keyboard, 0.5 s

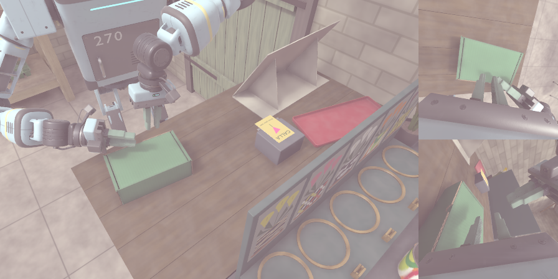R -232 596 562, 99 17 2, 17 -97 -15, 28. L -162 535 565, -14 98 -14, -86 -19 -48, 15. Base. Camera 736, 0 73 69, 100 0 0

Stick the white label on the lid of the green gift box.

R> d75 w32 k1 q1 j1 L> d11 r18 s46 i4 e1 l1
